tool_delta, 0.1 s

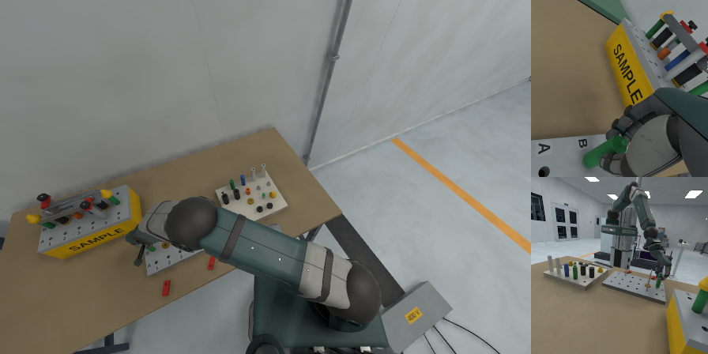R -488 804 243, -1 100 0, -95 -1 31, 14, tips 16 32 124, 24 61 125, 6 60 125. Base. Head 0 54. Camera 898, 0 81 59, 100 0 0

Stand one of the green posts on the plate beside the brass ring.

R500499505500500500486t502516495i498492497m500494498 B500500500
